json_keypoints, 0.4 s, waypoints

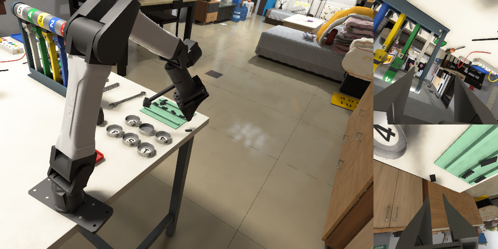R 471 -396 60, 38 -40 -83, 73 69 1, 25. L 258 305 176, 87 -12 -47, -2 96 -28, 75. Camera -192 -645 511, 77 29 -56, 43 -89 14
{"right": {"points": [425.1, -348.8, 160.2, 454.6, -411.9, 59.8, 487.5, -380.7, 60.2]}, "left": {"points": [152.7, 318.7, 232.1, 256.5, 350.4, 162.2, 258.8, 259.3, 188.9]}}

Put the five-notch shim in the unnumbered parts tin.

{"right": {"points": [430.3, -350.1, 149.4, 459.4, -415.6, 50.5, 493.4, -385.7, 51.1]}}
